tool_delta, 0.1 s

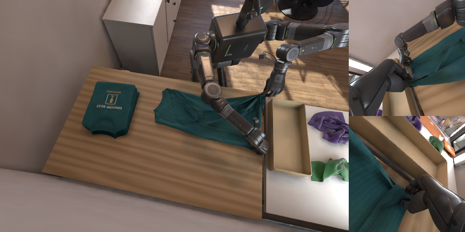R 461 1054 264, -15 99 3, 97 15 -17, 13, tips 15 32 124, 20 62 125, 4 57 125, -12 58 122, -28 60 109. L 475 835 499, 0 100 0, 21 0 98, 0, tips 15 -44 124, 23 -53 127, 2 -47 125, -13 -47 121, -27 -49 109. Base. Camera 1070, -1 92 40, 100 1 0

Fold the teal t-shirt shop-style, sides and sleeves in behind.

R499497501500500500493t500504500i501496500m500495500r500495500l500496500 L500500500500500500500t505465479i496525488m502508496r500500500l500500500 B500500500
